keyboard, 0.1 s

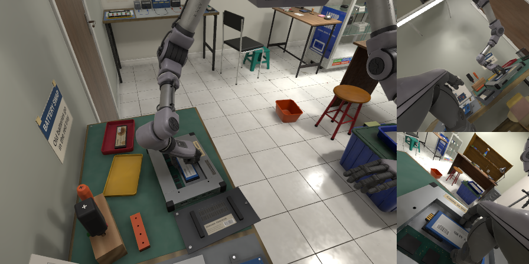R -52 648 560, 3 100 0, 92 -3 40, 56, tips 15 12 124, 24 83 126, 5 83 125, -12 41 60, -27 39 54. L 458 527 374, -68 73 -8, 73 68 9, 96, tips 15 12 123, 26 -105 124, 5 -106 125, -16 -106 122, -40 -102 103. Base. Camera 688, 0 66 75, 100 0 0

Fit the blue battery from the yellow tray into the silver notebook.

R> r13 e1 x2 middle 0 -1 -1 ring 0 0 1 little 0 0 1
